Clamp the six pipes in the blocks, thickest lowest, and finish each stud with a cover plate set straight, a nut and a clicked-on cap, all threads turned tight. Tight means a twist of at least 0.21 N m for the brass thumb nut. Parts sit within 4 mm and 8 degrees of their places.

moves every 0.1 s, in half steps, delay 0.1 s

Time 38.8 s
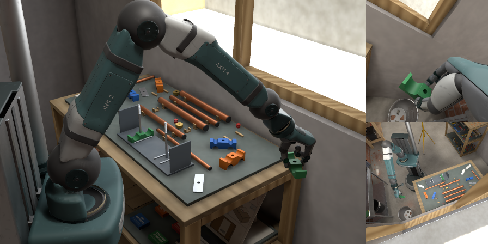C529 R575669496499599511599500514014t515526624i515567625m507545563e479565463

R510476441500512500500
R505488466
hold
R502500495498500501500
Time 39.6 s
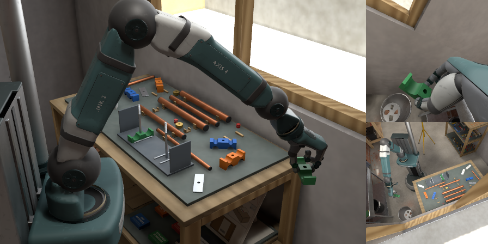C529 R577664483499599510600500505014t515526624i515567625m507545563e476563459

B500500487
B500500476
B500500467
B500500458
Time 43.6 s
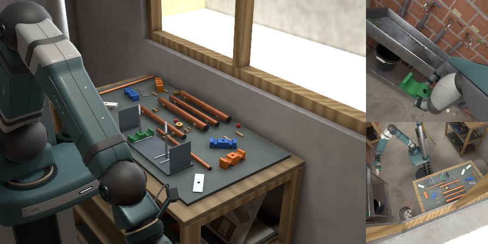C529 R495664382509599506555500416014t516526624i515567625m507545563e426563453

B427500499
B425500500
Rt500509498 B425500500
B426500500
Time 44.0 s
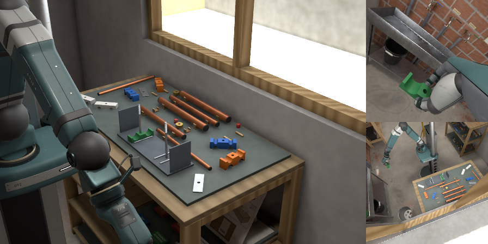C529 R476664407509599506555500416014t516526624i515567625m507545563e407563479

B428500500
B429500500
B431500500
B434500500
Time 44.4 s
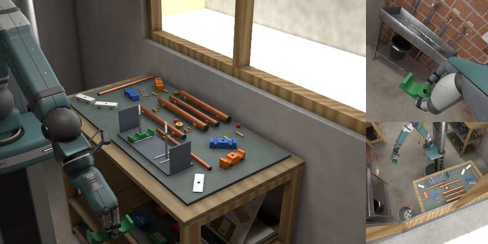C529 R458664432509599506555500416014t516526624i515567625m507545563e389563503

B438500500
B443500499
B448500499
B453500500
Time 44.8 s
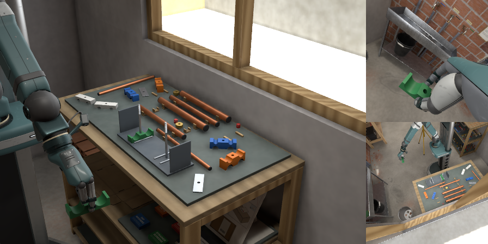C529 R443664452509599506555500416014t516526624i515567625m507545563e373563525

B459500500
B465500500
B471500500
B477500500
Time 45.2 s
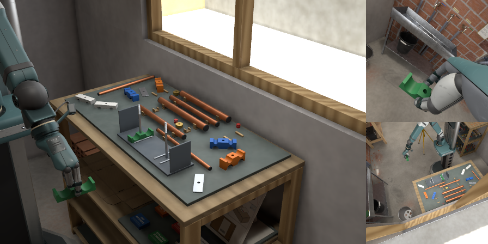C529 R433664466509599506555500416014t516526624i515567625m507545563e362563539

B484500500
B491500500
B498500501
B500500506
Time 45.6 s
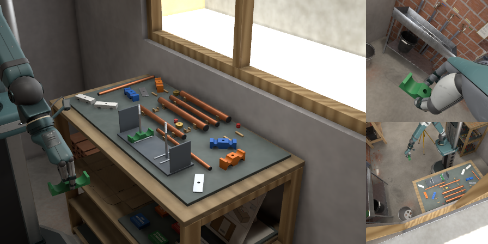C529 R429664471509599506555500416014t516526624i515567625m507545563e358563545

B501500513
B500500520
R501498502 B500500527
R503500501500500500500 B500500534
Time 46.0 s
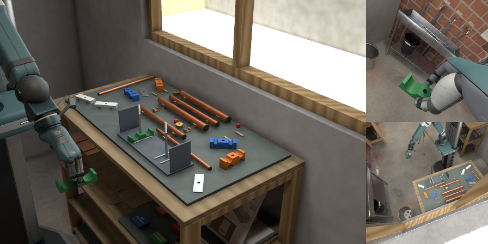C529 R434664475508599506558500419014t516526624i515567625m507545563e359563546

B500500541
B500500547
B500500553
B500500558
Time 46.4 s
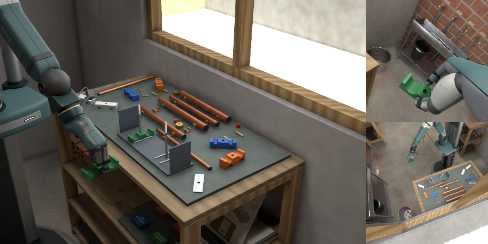C529 R447664490508599507568500426014t516526624i515567625m507545563e364563550

B500500563
B500500568
R501500502 B500500573
B500500576
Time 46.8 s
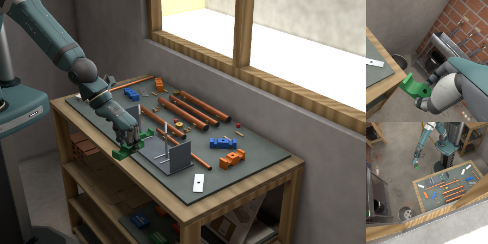C529 R463664515506599509581500441014t516526624i515567625m507545563e369563558

B500500579
B500500582
B500500585
B500500586
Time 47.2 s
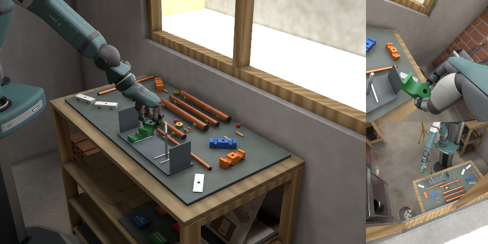C529 R476664549504599510592500461014t516526624i515567625m507545563e374563569

B500500587
R498498501 B500500587
B500500587
B500500586
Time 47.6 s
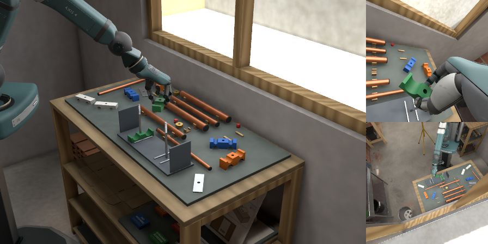C529 R480664589501599510599500486014t516526624i515567625m507545563e377563582

B500500585
B500500583
R500500500 B500500580
B500500576
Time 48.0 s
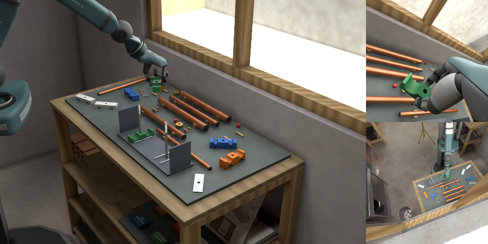C529 R474664627499599510599500511014t516526624i515567625m507545563e376563595

B500500573
B500500568
B500500563
B500500559
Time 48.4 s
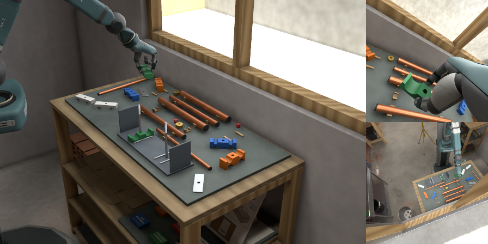C529 R462664657497599510595500531014t516526624i515567625m507545563e372563606

R500500500 B500500553
B500500547
B500500540
R502500499 B500500534
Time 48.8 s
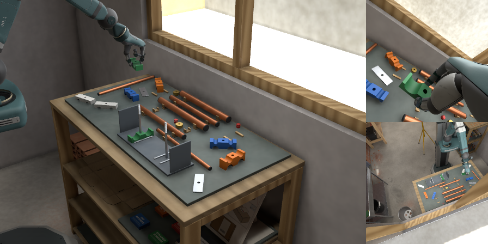C529 R450664677495599509589500545014t516526624i515567625m507545563e368563613

B500500527
B500500521
R499498498 B500500513
R501498497 B501500506
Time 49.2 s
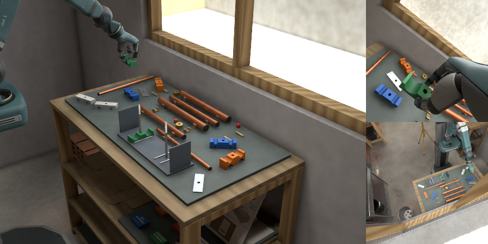C529 R443664686494599509586500552014t516526624i515567625m507545563e366563617

B507500501
B519500500
B529500500
B528500500
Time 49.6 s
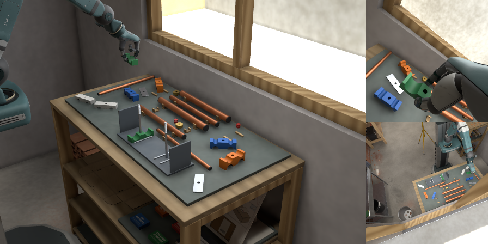C529 R446664689495599509585500552014t516526624i515567625m507545563e368563619

B515500500
hold
hold
hold
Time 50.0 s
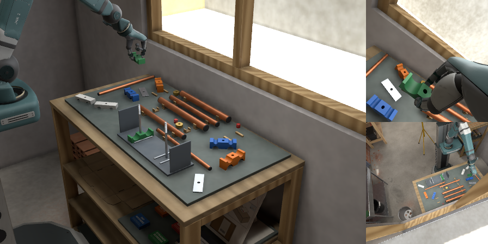C529 R451664693495599509585500552014t516526624i515567625m507545563e374563624

hold
hold
hold
R508500476500504500500
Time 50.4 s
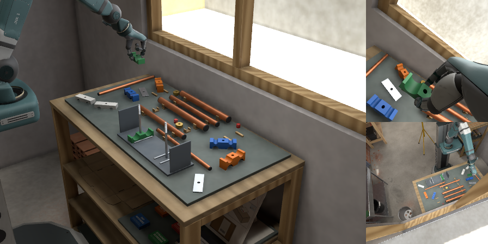C529 R451664693495599509585500552014t516526624i515567625m507545563e374563623

R515500447500510500500
R521498419500516500500
R528498402500520500500
R531498396500522500500
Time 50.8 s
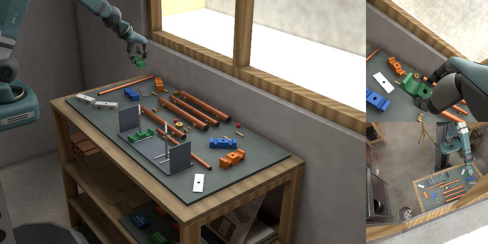C529 R454664681495599509589500545014t516526624i515567625m507545563e373562619

R532498393500524500500
R532498393500524500500
R532498393498524501500
R533498390498524501500
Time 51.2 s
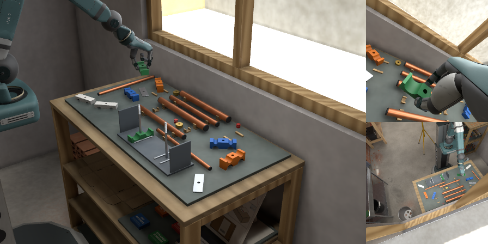C529 R460664659497599511596500529014t516526624i515567625m507545563e371560612

R532498388499524498500t499509498i501490497
R532498388499524498500
R533498390498524501500
R533498390498524501500
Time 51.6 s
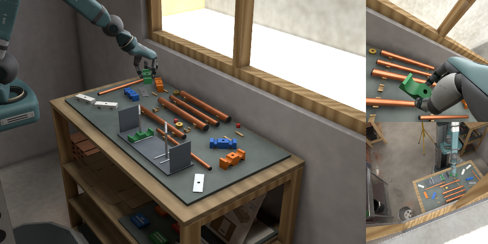C529 R466663637499599511599500512014t515526624i515566625m507545563e370559607

R532500388500524500500
R532502388500524500500
R532504388500524500500
R532508388500524500500
